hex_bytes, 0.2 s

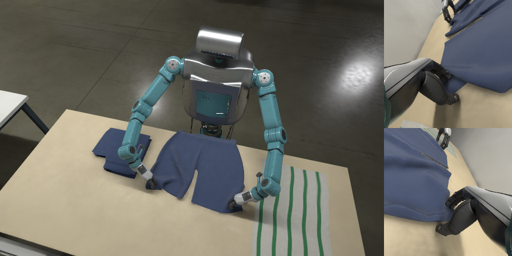R -226 1116 482, 3 100 -3, 69 -4 -72, 57, tips 14 11 124, 21 83 126, 4 82 125. L 244 1116 359, -3 100 -1, 97 3 24, 44, tips 15 -17 124, 21 -76 125, 4 -76 125. Base. Camera 1951, 0 80 60, 100 -1 0

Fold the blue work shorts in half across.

80080080080080080095B8038987F180079E7FA8007CA7FA7FD7F37F9800800800B9380876A7E77F98637EC8018317F3800800800
